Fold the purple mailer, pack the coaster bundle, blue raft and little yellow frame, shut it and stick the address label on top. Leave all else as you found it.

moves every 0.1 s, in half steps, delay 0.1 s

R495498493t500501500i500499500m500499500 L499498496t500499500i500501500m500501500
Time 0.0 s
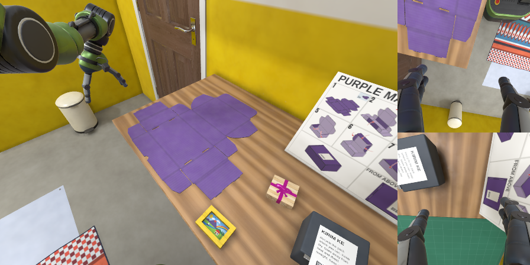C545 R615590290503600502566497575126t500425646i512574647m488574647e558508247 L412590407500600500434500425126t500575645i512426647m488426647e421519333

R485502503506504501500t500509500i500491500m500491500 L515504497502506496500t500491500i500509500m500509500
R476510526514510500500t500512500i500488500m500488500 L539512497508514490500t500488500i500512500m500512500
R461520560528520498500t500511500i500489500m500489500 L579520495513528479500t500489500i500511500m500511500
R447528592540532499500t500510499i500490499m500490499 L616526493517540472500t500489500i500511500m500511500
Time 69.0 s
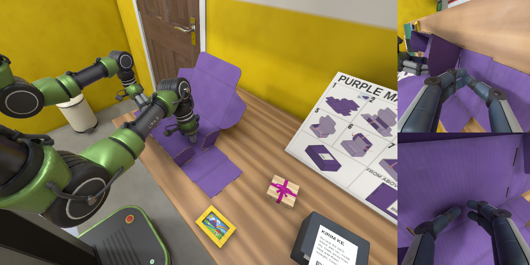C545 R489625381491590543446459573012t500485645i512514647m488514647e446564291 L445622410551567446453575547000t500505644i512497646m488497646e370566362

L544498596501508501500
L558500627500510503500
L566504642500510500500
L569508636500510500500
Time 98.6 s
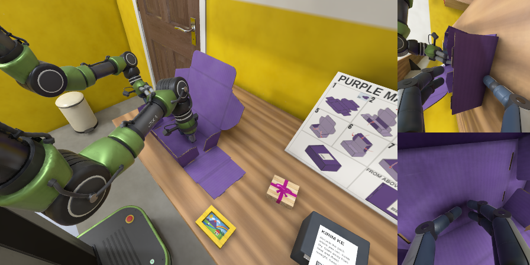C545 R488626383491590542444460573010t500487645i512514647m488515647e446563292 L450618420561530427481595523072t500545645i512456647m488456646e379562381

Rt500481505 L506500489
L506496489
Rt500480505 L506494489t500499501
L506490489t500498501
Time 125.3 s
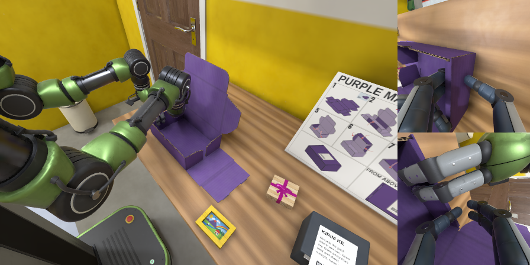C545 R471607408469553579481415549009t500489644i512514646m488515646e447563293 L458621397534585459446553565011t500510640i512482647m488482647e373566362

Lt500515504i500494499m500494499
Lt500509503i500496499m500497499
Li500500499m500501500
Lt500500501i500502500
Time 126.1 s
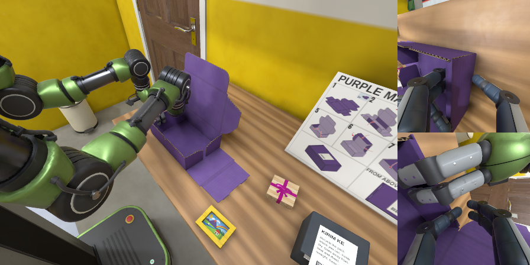C545 R471607408469553579481415549009t500489644i512514646m488515646e447563293 L458621397534585459446553565032t500524646i512475647m488475647e373566362

R500506497 Lm500502499
R500490497 Li500502500m500502499
R502474493 Li500502500m500502499
R503470489 Li500502500
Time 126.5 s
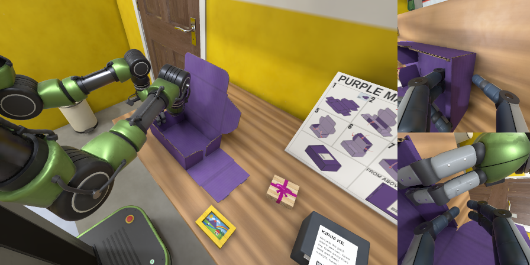C545 R471605408469553579481415549016t500481646i512514646m488515646e447563293 L458621397534585459446553565031t500524646i512476647m488476647e373566362

Rt500478501
Rt500488500
Rt500494500 Li500500499
R497502494t500497500 Li500499500m500503500
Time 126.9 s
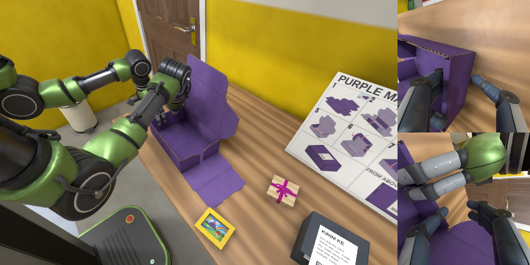C545 R471601408469553579481415550035t500462649i512514646m488515646e447563293 L459621397534585459446553565031t500524646i512477647m488476647e373566361

Rt500502500
Rt500506500
Rt500510499
Rt500513498
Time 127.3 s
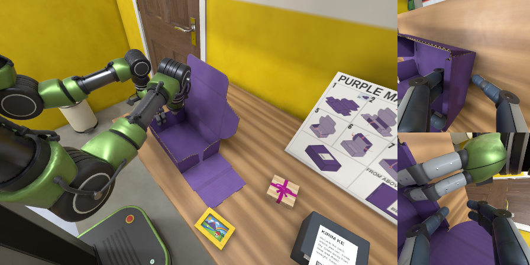C545 R471601407469553579481415550033t500464649i512514646m488515646e446563293 L459621397534585459446553565031t500524646i512476647m488476647e373566361

Rt500515497 Lm500503499
Rt500513497 Lt500499500i500501500m500503499
R494502503 Lt500495500i500505500m500502500
R487506507503502500500 L499504499501500501500m500501500
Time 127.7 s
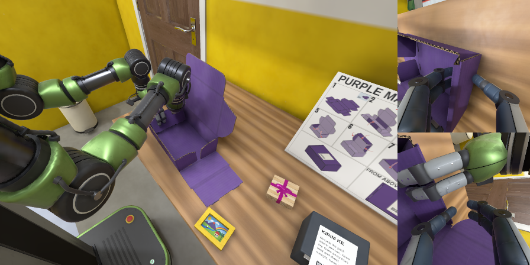C545 R471601407469553579481415550017t500480647i512514646m488515646e446563293 L459621397534585459446553565030t500524646i512476647m488477647e373566361

R486506508 Lt500499500i500505500
L499506499t500498499i500501499m500502499
L499506499501500501500t500493497i500505498m500507498
Lt500488495i500508497m500510497
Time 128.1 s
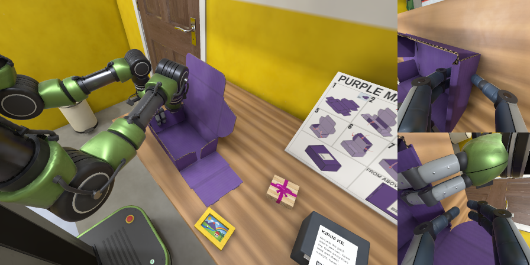C545 R470601409469553579481415549013t500484645i512514646m488515646e446563293 L458621397534585460446553566027t500522646i512479647m488477647e373566361

L499504499501502501500t500486495i500510497m500511497
Lt500489496
Li500507498m500508498
Lt500494499i500507498m500507498
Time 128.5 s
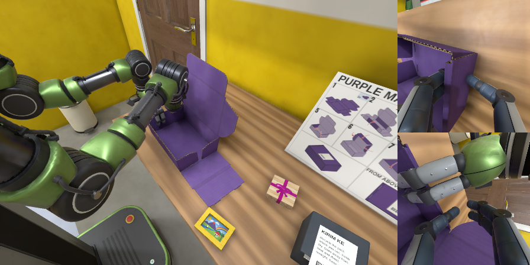C545 R470601409469553579481415549013t500484645i512514646m488515646e446563293 L458622397533586460446552566010t500512642i512486645m488484645e373566362

Lm500507498
hold
Lt500493498i500506498m500507498
hold
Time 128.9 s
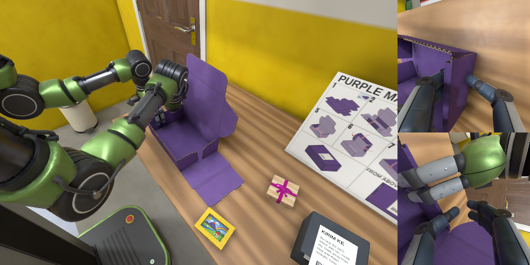C545 R470601409469553579481415549013t500484645i512514646m488515646e446563293 L458622397533586460446552567008t500512643i512488645m488486645e374566362

R497504497500502500500 Lt500489496i500509497m500510497
R500516494500508500500 Lt500482491i500515494m500516494
R502526493500514500500 Lt500481490i500516493m500517493
R502532493500514500500 Lt500481490i500517492m500518492
R500530494
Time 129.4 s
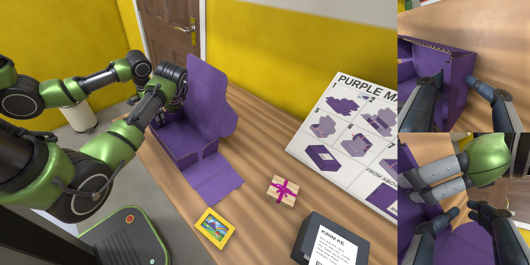C545 R470603408472553580483415550013t500484645i512514646m488515646e445564292 L458622397533586460446552567006t500510643i512488645m488487645e374566362

R500526494 Lm500518492
R502524493
R502526493
R503526494t500492503
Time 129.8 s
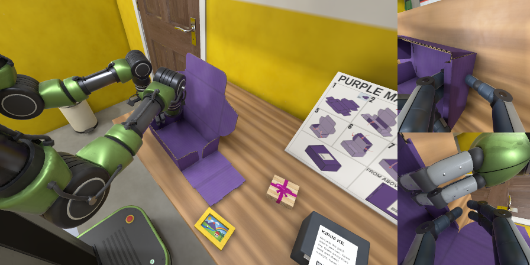C545 R470607408475552581485415550007t500490643i512514646m488515646e445564290 L458622397533586460446551567005t500510642i512489645m488487645e374566362

R502524496t500489504
R503522497t500485506
Rt500481507
Rt500478507
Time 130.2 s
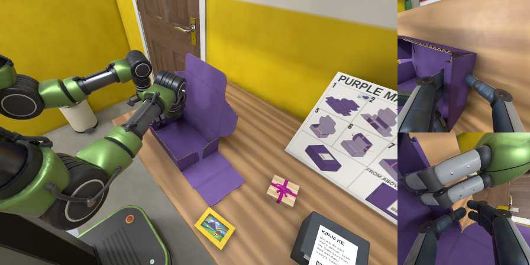C545 R470608407475552581485415550001t500496641i512514646m488515646e445564290 L458622397533586460446551567005t500510642i512489645m488487645e374566362

R501518499t500475508
Rt500472508
Rt500470509
Rt500467509
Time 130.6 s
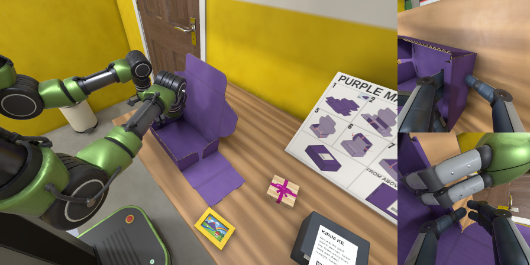C545 R470608407475552582485415550001t500496641i512514646m488515646e445564290 L458622397533586460446551567005t500510642i512489645m488487645e374566362

Rt500466508
Rt500464508
Rt500463507 Lt500482492i500518492m500519491
Rt500462507
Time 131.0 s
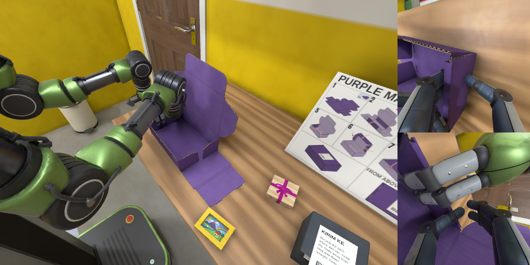C545 R470607407475552582485415550004t500493642i512514646m488515646e445564290 L458622397533586460446551567005t500510642i512488645m488487645e374566362

Rt500461506
Rt500460506
Rt500461506
hold
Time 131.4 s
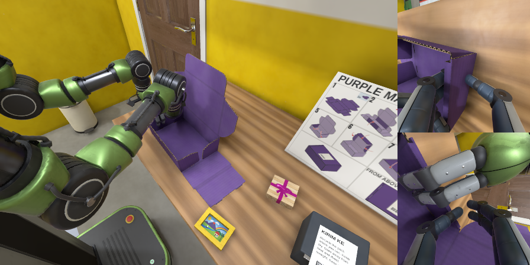C545 R470607407475552582485415550007t500490643i512514646m488515646e445564290 L458622397533586461446551567005t500510643i512489645m488487645e374566362

hold
hold
R502532496 Lt500487495i500514493m500515493
Lt500491497i500511495m500512495
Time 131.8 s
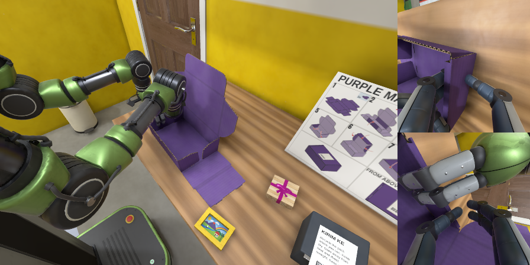C545 R470607407475552582485415550008t500489644i512514646m488515646e445564291 L458622397532586461446551567005t500510643i512489645m488487645e374566362

R502534496 Lt500494498i500509496m500510496
R502536496 Lt500495499i500508496m500509496
R502538496 Lt500496499i500507496m500508496
Lt500497500i500507497
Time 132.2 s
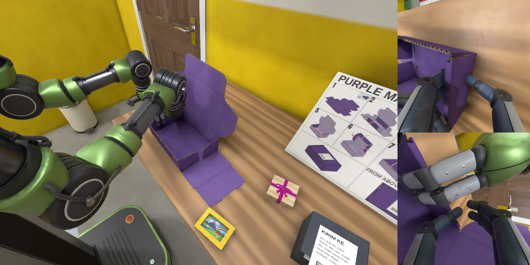C545 R471607407475552582485415550007t500490643i512514646m488515646e445564291 L458622397533586461446551567007t500511644i512488646m488487646e374566362

Li500506497m500507497
Lt500497499
Lt500497499i500505497m500506497
hold
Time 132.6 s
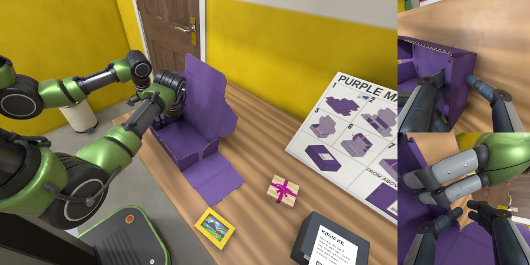C545 R471607407475552582485415550007t500490643i512514646m488515646e445564291 L458622397533586460446551567008t500512644i512488646m488487646e374565362

R502536496
Li500505498
hold
Lt500498500
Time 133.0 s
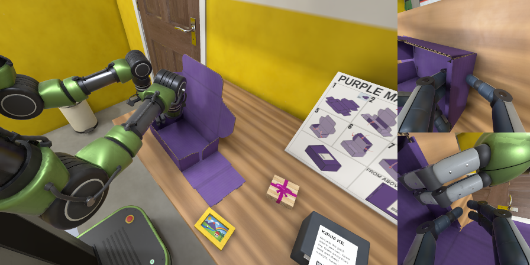C545 R471608407475552582485415550007t500490643i512514646m488515646e445564291 L459622397533586460446551567008t500512644i512488645m488486646e374566362

Lt500499500i500503499m500503499
Lt500499500i500500499m500501500
Lt500501500i500498500m500498500
Lt500503500i500497500m500497500
Lt500504500i500496500m500496500
Lt500509500i500493500m500493500
Lt500508501
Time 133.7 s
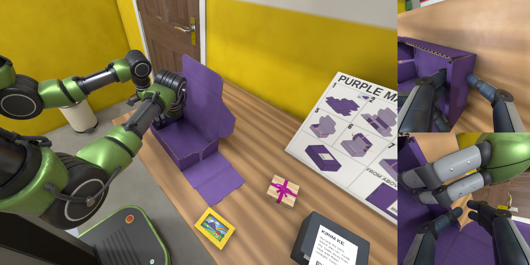C545 R471608407476552582485415550007t500490643i512514646m488515646e445564291 L458621397533586460446552567014t500515644i512485646m488483646e374566362

Lt500507501i500495501
Li500497501
hold
hold
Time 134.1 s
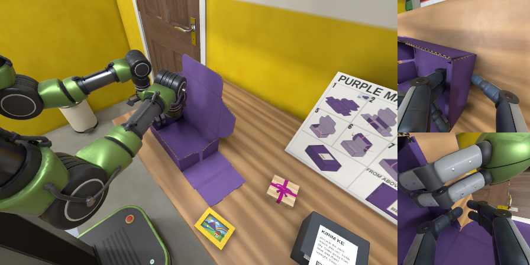C545 R471608407476552582485415550007t500490643i512514646m488515646e445564291 L458621397533586460446552567029t500524645i512478647m488477646e374566362

Li500499500
R499528496
R497516497
R497504497
R497490497
R497480494
R500470492
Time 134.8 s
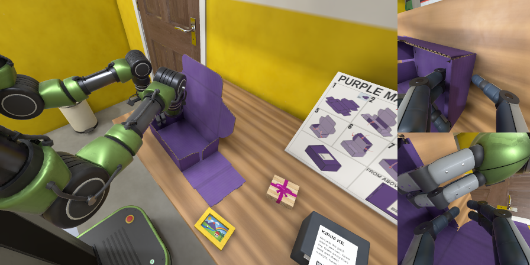C545 R471606408475552582485415550016t500482646i512514646m488515646e445564291 L458622397533586460446552566029t500524645i512477647m488477646e374566362

R500470489t500477502
Rt500486501
Rt500493500
Rt500500499
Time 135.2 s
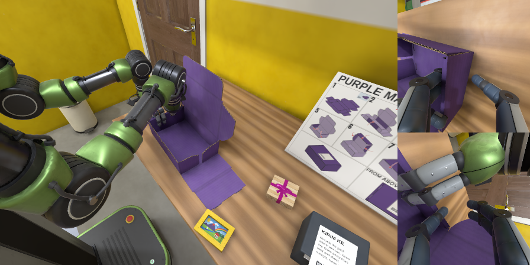C545 R471601407475552581485415550037t500460650i512514646m488515646e445564290 L459622397533586460446552567030t500524645i512477647m488475647e374566362

R499500496t500505499
Rt500509499 Lm500503499
Rt500519498
Rt500520497 Lm500502500
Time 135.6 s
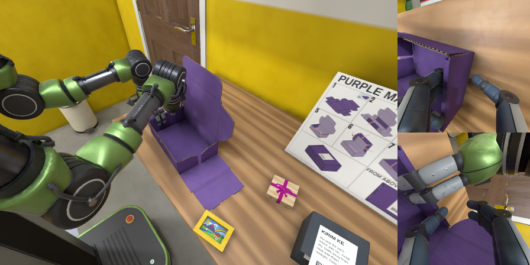C545 R471600407475553581485415550034t500463649i512514646m488515646e445564290 L459621397533586460446552567030t500524645i512477647m488476647e374566362

Rt500516497
Rt500509498 L497504497
hold
hold
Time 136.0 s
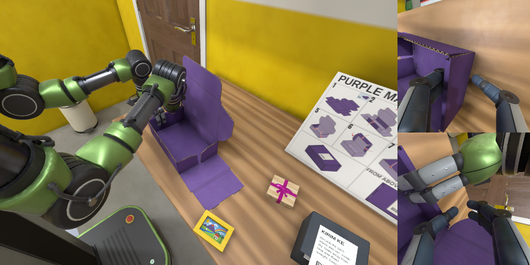C545 R471600407475553581485415550015t500483646i512514646m488515646e445564290 L458621397533586460446552566029t500524645i512477647m488478647e374566362

R505496487t500492499i500509500m500509500 L499474496m500501500
R513488473t500483499i500518500m500517500 L502446493m500500499
R528480448500498500500t500483500i500518500m500517500 L502412493m500499500
R543474426500496500500 L502398493m500499500
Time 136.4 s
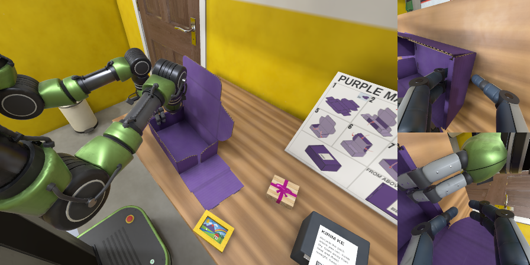C545 R472600406475553581485415550026t500478645i512520647m488521646e445564289 L458618397533586460446552566029t500524645i512477647m488478647e373566361

R559478394500494500500 L503410492
R574486372501490501500 L510436485501500499500
R582498354501490501500 L535472467510500493500
R583504346501488501500 L561500451519498488500
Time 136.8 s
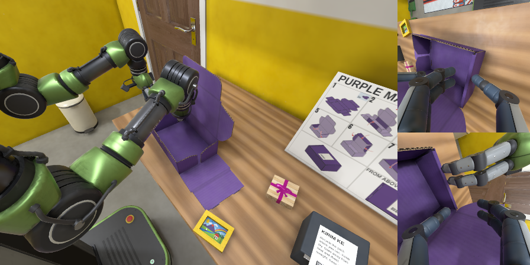C545 R481596391473553581484415550049t500467646i512533647m488532646e443565282 L459604396533586460446552567029t500524645i512477647m488477646e375565362

R583508344501488501500 L584526440524498488500
R582512345501488501500 L591544441523496492500
R577518355501488501500 L590562450520496498500
R574522363503490500500 L586574463516496499500
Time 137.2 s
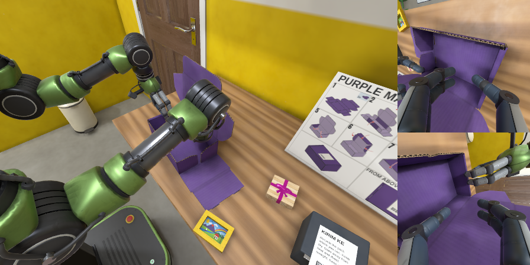C545 R494596366467551579481414548049t500466646i512533647m488533646e441566275 L471606388538588471448546572029t500524645i512477647m488477646e377565361

R573530365503488500500 L564582478511498500500
R574538360503488500500 L541580491
R577546355501488501500 L518566499
R577554352503486500500 L504548502
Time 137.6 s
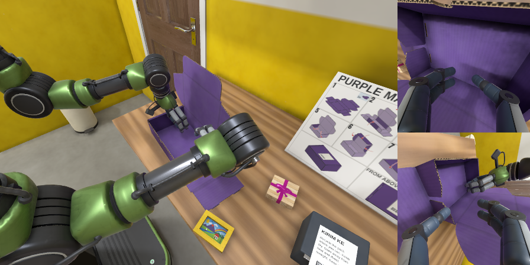C545 R506600344461549578479413545049t500466646i512533647m488533646e442566274 L483618384538590478447541574029t500524645i512477647m488477646e385564362

R576566356504484502500 L500526500
R570578367504484502500
R549580406503488500500
R524576450501492499500 L497502500
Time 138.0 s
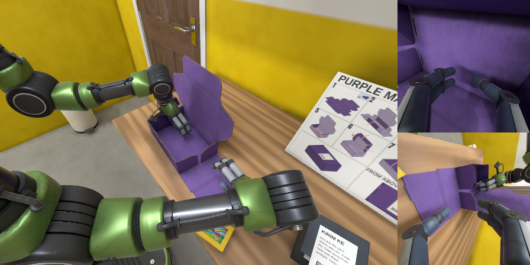C545 R519610321455547576477412540049t500466646i512533647m488533646e452565274 L484624384538590478447541574029t500524645i512477647m488477646e386564362

R503560486
R494544500
R493524504
hold
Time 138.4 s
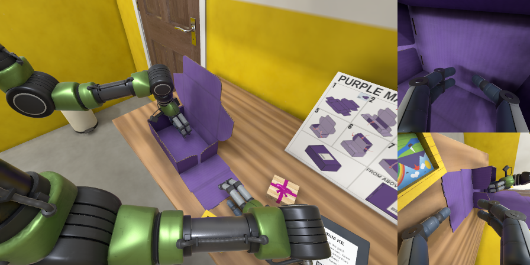C545 R522620315452546575475411538049t500466646i512533647m488533646e457564273 L484624384538590478447541574029t500524645i512477647m488477646e386564362

hold
R497504500t500498500
Rt500497500
hold
Rt500496500
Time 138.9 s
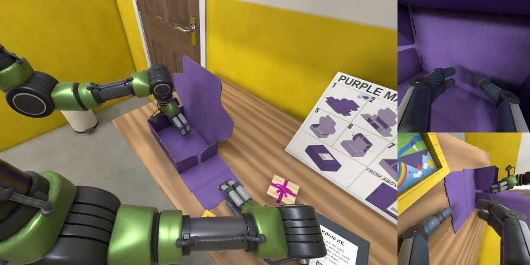C545 R522622315452547574474412539047t500469645i512533647m488533646e457564274 L484624384538590478447541574029t500524645i512477647m488477646e386564362

Rt500495500
Rt500494501 L497500500
hold
Rt500494501
Rt500493501
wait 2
Rt500492501 L499512499t500495500i500505500m500505500
R497504503 L500522497
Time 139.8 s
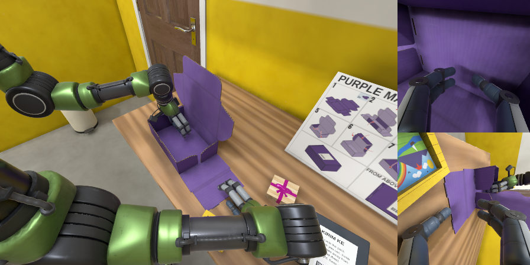C545 R522621316452547574474412539048t500468645i512533647m488533646e457564274 L484624384538590478447541574029t500524645i512477647m488477646e386564362

R493504510 L500526497i500505500
R488504520t500492501 L499526496t500496501i500505500m500505500
R485504528499498501500t500492501 Lt500499500i500503499m500502499
R482506531t500492501 Lt500491497i500510497m500510497
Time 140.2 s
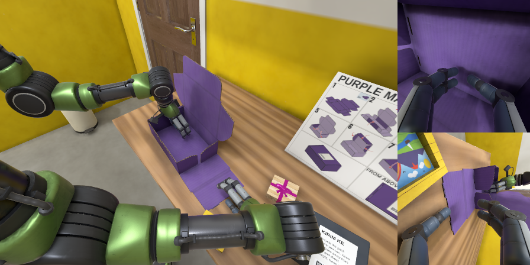C545 R521621317452547574474412539049t500467645i512533647m488533646e457564274 L484626384539590479447540574013t500513643i512483647m488483647e386564362

R487506524 Lt500484492i500518493m500518493
R488506517t500492501 Lt500484492i500518493m500518493
R491504511504500502500 Lt500490495i500512495m500512495
R491500505 L497504500t500515507i500490504m500491504
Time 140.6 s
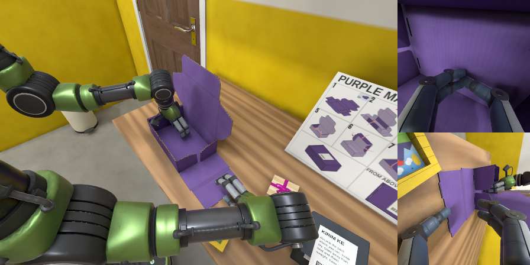C545 R520621320452548573474412540049t500467645i512533647m488533646e456564274 L485628384538590478447541574000t500501638i512495642m488495642e386564362

R493498504506500503500t500491501 Li500488505
R493498504 Li500487506
R494496503504500504500 Lt500512506i500493503m500495502
R496492501506500506500t500495500 Lt500513506i500499500
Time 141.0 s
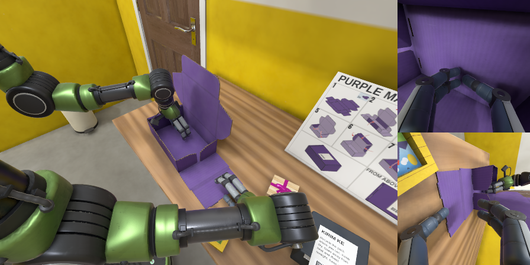C545 R520620320451546574474411539053t500463646i512533647m488533646e456564274 L485627384539590478447541574003t500506641i512484647m488487646e386564362

R496486501508500506500 Lt500515506i500502499
R496480501510500507500t500498500 Lt500517506
R496474504510500504500t500501500 Lt500519507
R494472506508500506500t500504500 Lt500520507
